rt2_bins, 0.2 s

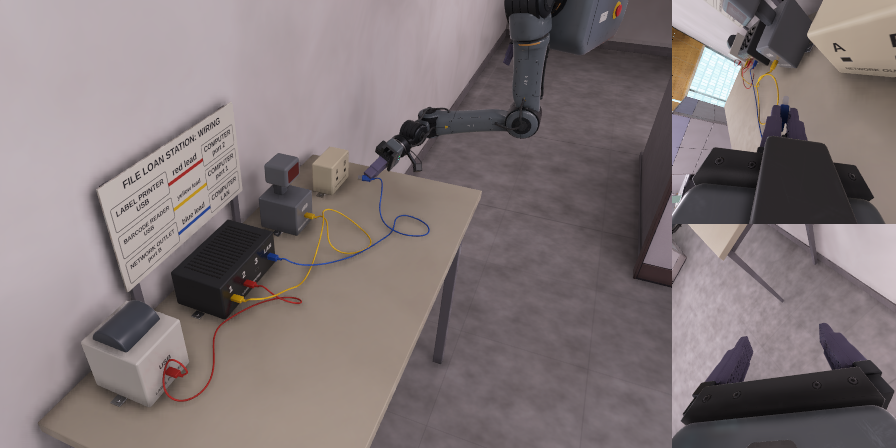R 269 -266 1007, -5 62 -78, 92 -27 -27, 94. L 291 571 868, 7 93 -35, 41 -35 -84, 12. Base. Camera -611 1703 1708, 55 -60 -58, -74 -67 0

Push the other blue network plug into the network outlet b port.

0 128 128 128 128 128 128 0 130 125 128 132 134 123 255 128 128 128
